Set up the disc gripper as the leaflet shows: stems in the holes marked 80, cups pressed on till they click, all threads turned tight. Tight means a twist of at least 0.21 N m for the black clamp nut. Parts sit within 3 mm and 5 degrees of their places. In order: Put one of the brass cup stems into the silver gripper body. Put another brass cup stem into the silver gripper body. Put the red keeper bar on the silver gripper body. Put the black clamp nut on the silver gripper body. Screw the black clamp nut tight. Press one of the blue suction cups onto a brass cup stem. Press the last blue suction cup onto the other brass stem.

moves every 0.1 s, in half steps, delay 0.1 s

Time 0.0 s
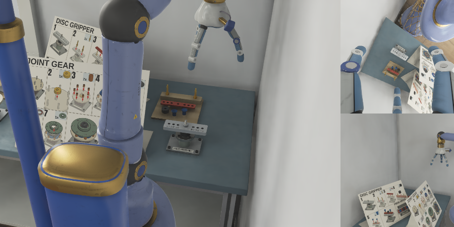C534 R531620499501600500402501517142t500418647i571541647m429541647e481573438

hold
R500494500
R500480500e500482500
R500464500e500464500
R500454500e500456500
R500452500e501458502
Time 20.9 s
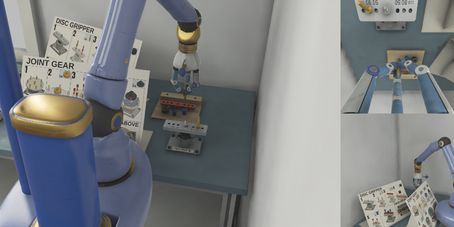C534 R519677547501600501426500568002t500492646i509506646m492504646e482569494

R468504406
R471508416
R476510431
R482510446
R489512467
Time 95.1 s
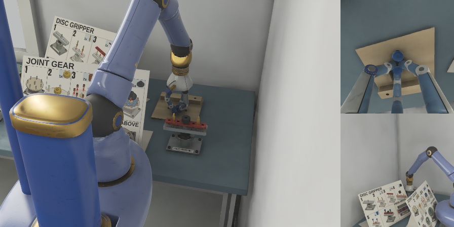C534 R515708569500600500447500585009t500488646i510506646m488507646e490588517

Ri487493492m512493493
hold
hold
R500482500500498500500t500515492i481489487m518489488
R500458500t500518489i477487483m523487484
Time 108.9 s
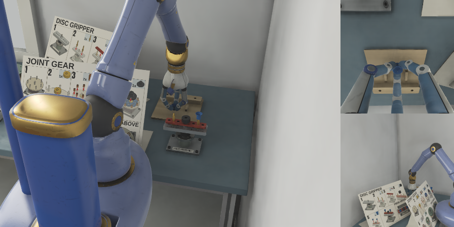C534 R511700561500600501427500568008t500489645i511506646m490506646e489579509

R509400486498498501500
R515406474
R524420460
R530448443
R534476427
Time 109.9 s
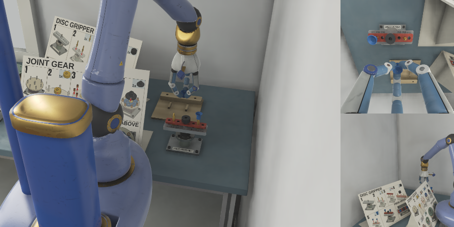C534 R516671532500600501426499567007t500489645i511506646m490505646e477562479

R469514455
R484516475
R494514489m525488483
R498510496
hold
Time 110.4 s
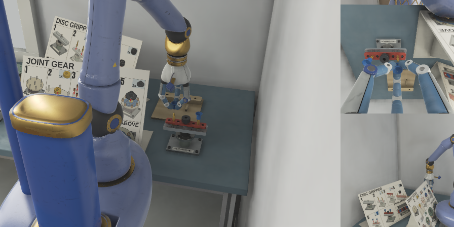C534 R510675522500600500426500567007t500489645i511506646m490505646e471560473

hold
hold
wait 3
R501502502
R501506502
R500508500
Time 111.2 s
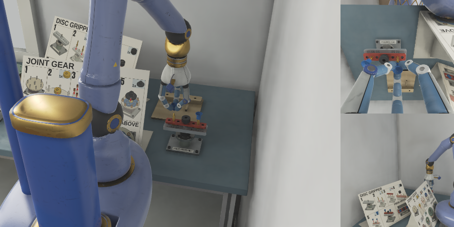C534 R510676522499600500426500567007t500489645i511506646m490506646e472560473

R500510500
R500510500
R500508500
R500508500
R500510500
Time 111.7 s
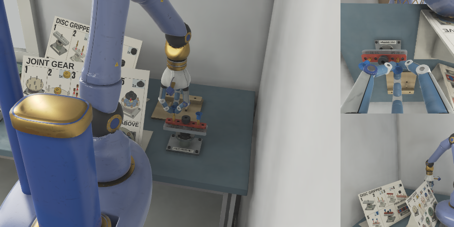C534 R510678522499600500426500567007t500489645i511506646m490506646e473561475

R500510500
R500508500
R500506500
hold
hold
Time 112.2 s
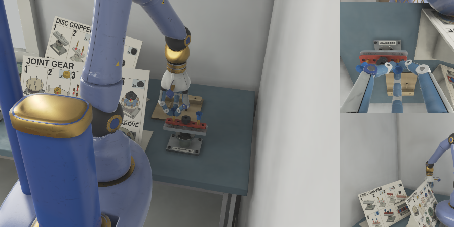C534 R509681522499600500426500567007t500489645i511506646m490506646e474561476

hold
R500502500
R500504500
R500508500
R500510500
R500512500
R500516500m523486483
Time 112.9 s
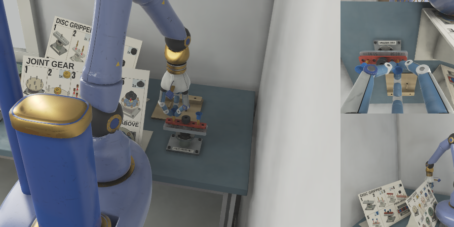C534 R509681522500600500426500567007t500489645i511506646m490506646e475561477

R501500502
R500498500500500500500
hold
hold
hold
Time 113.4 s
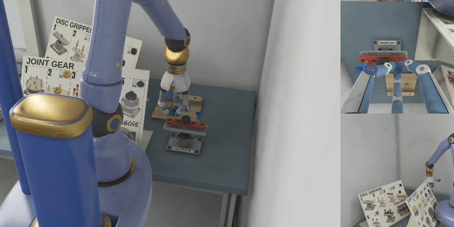C534 R509681522500600500426500567007t500489645i511506646m490506646e475561476

hold
R502496499
R502494499
R500494500
hold
hold
R500500500
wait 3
R502496499500502500500t500511494i485491491m515492491
Rt500502499i497498499m503499499
Rt500499500i501500500m499500500
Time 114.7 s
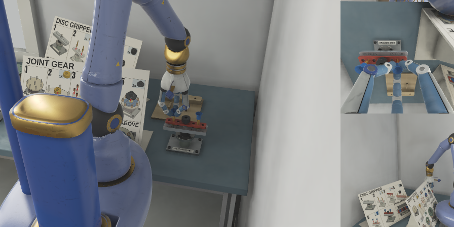C534 R509681522500600500426500568008t500489646i511506646m490506646e475561476

Rt500499500i501501500m499500500
Rt500498499i501501499m499500499
R499498498t500498499i501501499m498501499
Rt500492500i506503499m493504499
Rt500492501i508505500m491505500
R500500500500498500500i506504500
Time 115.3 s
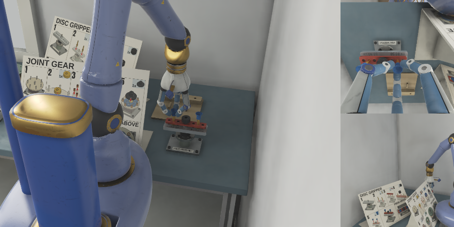C534 R509681522500600500426500568017t500483645i515508646m486508646e474561476

Rm497502501
Rt500499500
Rt500499500
R500498500t500496500i502501500m498501500
R500486500t500491500i507504500m493504500
R500470500t500486500i512507501m488507500
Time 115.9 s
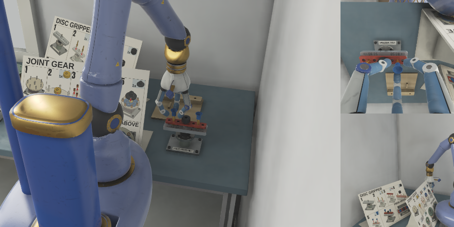C534 R509680522500600500426500567034t500475646i522513646m478512647e474561476

R500454500t500483500i515509500m485509500
R502440499t500486500i513507500m487508500
R509426491m492505500
R514418479
R520424469
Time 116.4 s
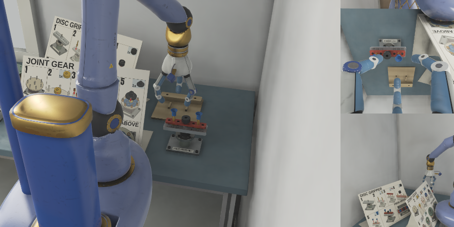C534 R511664520500600500426500567073t500455646i539522646m462522647e467559468

R526440463
R526454463
R520466469
R514478479
R509488488
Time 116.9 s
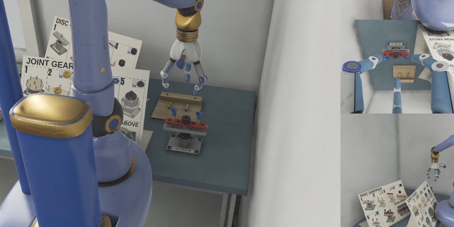C534 R516650511500600501426499567075t500455646i539522646m461523647e461559460

R504494495
hold
hold
R500500500500502500500
hold
hold
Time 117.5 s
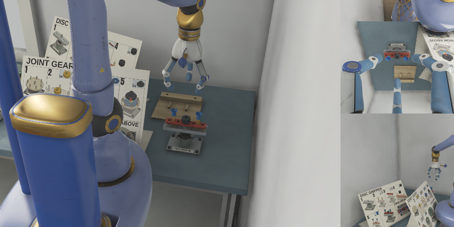C534 R517649510500600500426500568075t500455646i539522646m461523647e460559459

hold
hold
hold
hold
hold
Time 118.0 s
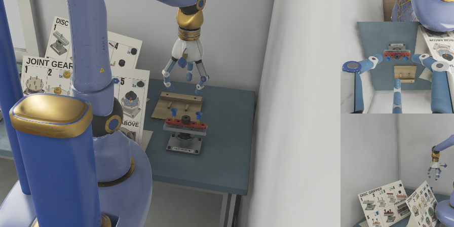C534 R517649510500600500427500568075t500455646i539522646m461523647e460559459

hold
hold
hold
hold
hold
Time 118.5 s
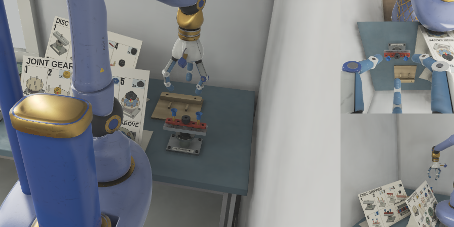C534 R517649510500600500427500568075t500455646i539522646m461523647e460559459

done
